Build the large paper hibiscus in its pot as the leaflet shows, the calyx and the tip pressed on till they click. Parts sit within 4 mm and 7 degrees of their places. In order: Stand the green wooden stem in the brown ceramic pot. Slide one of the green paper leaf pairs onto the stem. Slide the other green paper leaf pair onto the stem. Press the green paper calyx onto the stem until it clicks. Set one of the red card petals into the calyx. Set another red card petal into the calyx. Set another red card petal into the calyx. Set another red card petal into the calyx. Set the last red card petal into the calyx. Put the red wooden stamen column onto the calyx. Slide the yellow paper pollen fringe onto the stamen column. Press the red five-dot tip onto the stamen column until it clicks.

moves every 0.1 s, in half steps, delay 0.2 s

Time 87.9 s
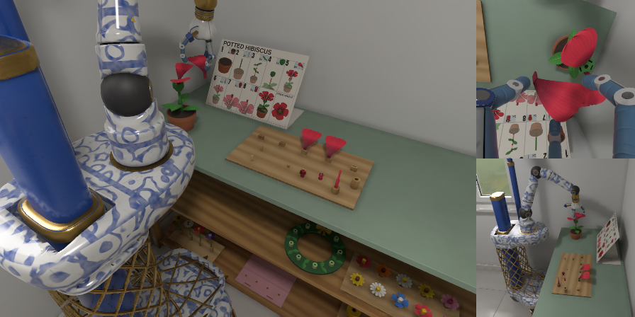C538 R461593517482597515435476573081t500453646i543524647m457524647e437499442

R414526538504476505500
R429538533503480503500
R449534523503486503500
R467524514503492503500
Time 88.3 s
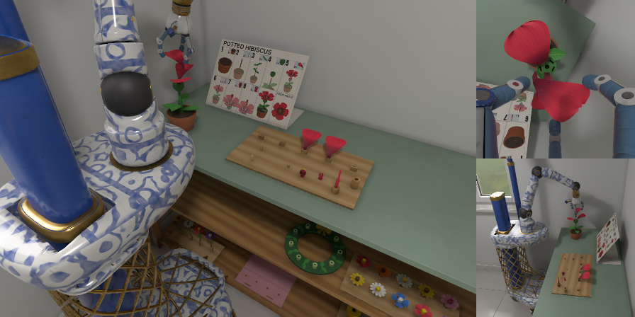C538 R441596525477596513423474559081t500453646i543524647m457524647e432502448

R485512506503496501500
hold
hold
hold
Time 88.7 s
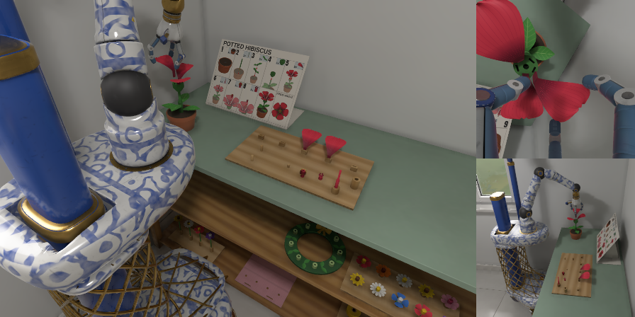C538 R434600528475596513420472554081t500453646i543524647m457524647e431503450

R500512500
R500522500501500502500
R503522501
R502516499
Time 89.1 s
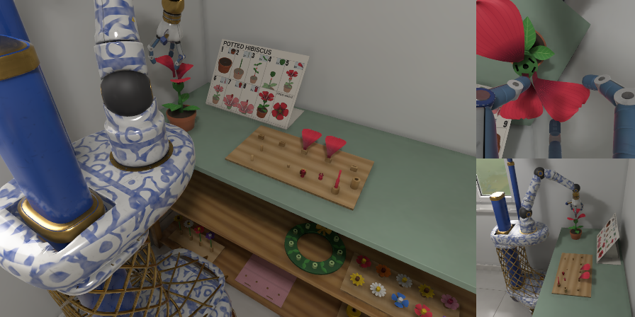C538 R434602528475596513420472554081t500453646i543524647m457524647e431504451

R499516498
R502516499
R502518499
R502518499
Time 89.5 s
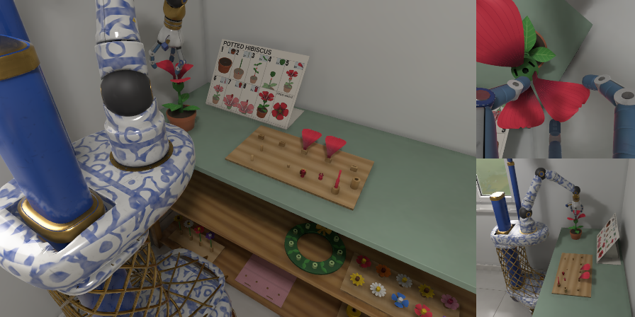C538 R434606528474596513421471553081t500453646i543524647m457524647e431505452

R502510499
hold
R499500498
hold
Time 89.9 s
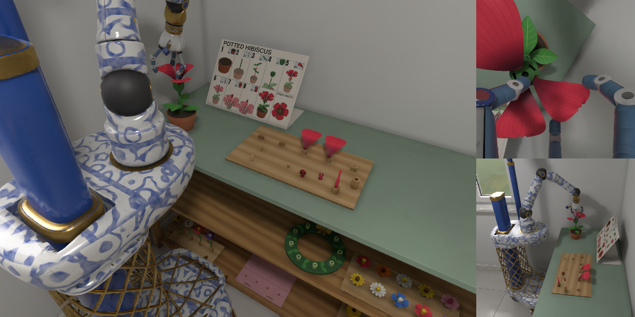C538 R435609528474596514421471553081t500453646i543524647m457524647e431505454

R500500500
Ri497499500
Rt500497500i500501500m501501500
Rt500495500i502502500m498502500
Rt500494500i503502500
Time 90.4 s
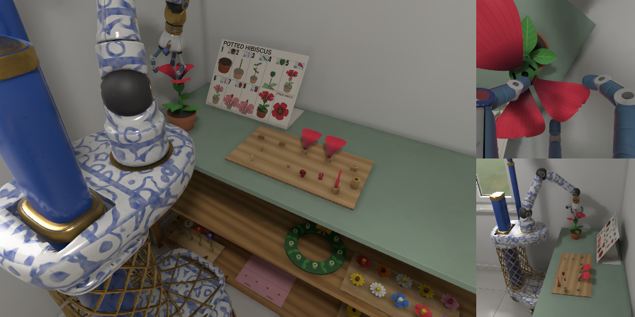C538 R435609528474596514421471553081t500453646i543524647m457524647e431505453

Ri502502499m498502499
Ri501501500
R500494500m499501500
R500486500
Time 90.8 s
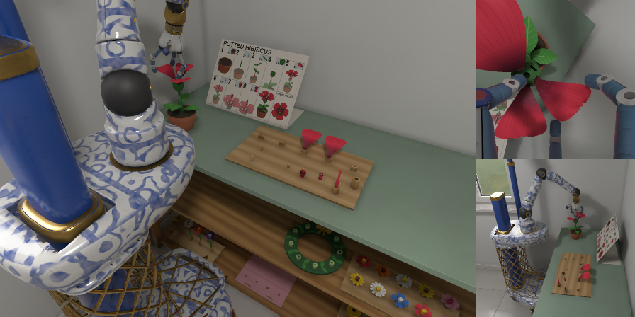C538 R435609528474596514421471553089t500447646i545526646m455526646e431505453

R500474500
R500462500
R500460500
R502466499e494492485
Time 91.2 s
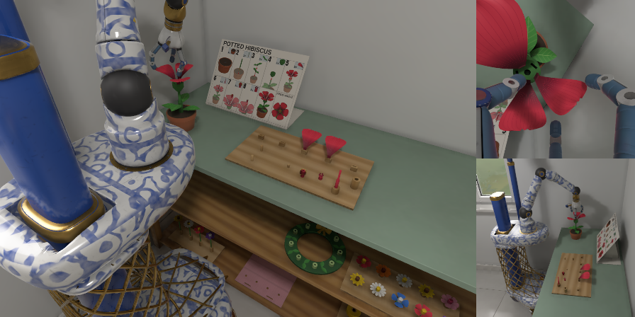C538 R435604528474596514421471553090t500447646i546526647m454527647e431504451

R500478500
R498490501
hold
hold
